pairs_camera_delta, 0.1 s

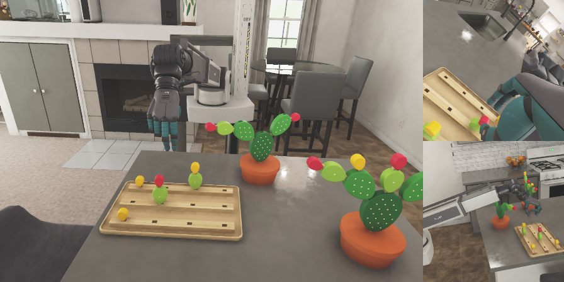R -105 2 710, -3 90 43, 1 43 -90, 33, tips 15 24 122, 24 72 123, 6 72 123, -9 32 78, -19 32 70. Base. Camera 507, 2 -90 -43

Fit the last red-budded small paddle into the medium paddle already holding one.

position x=-35 y=+32 z=-9 rotation rx=+0.5 ry=+3.9 rz=-2.8 grip=+1 thumb thumb_x=+0 thumb_y=+0 thumb_z=+0 index index_x=+0 index_y=-1 index_z=+0 middle middle_x=+0 middle_y=+0 middle_z=+0 ring ring_x=+0 ring_y=+0 ring_z=-1 little little_x=+1 little_y=+0 little_z=+0 | base forward=+0 left=+0 turn_left=+0.0
